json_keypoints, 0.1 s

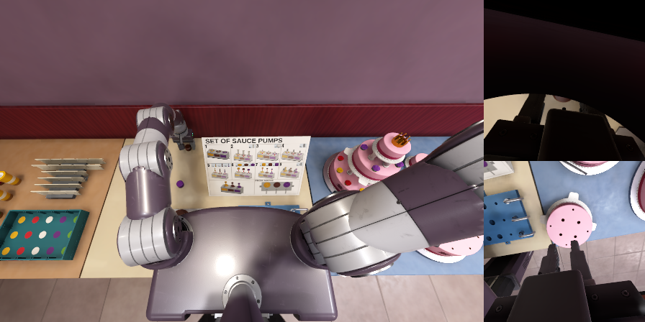R 139 -413 318, 0 0 -100, 0 -100 0, 21. L 552 283 19, -1 -1 -100, 1 -100 1, 51. Base. Head 0 62. Camera 7 0 884, 47 0 -88, 0 -100 0
{"right": {"points": [139.5, -412.3, 437.9, 139.1, -392.4, 317.8, 139.3, -433.2, 318.0]}, "left": {"points": [552.6, 284.0, 138.6, 552.3, 247.5, 19.0, 551.7, 318.4, 18.3]}, "base": [0.0, 0.0, 0.000], "head": [0.000, 1.081]}

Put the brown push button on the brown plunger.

{"right": {"points": [139.5, -412.4, 437.8, 139.1, -392.5, 317.8, 139.3, -433.3, 317.9]}, "left": {"points": [551.6, 284.0, 134.7, 551.8, 247.7, 14.9, 551.3, 318.5, 14.4]}, "base": [-0.1, 0.2, 0.000]}
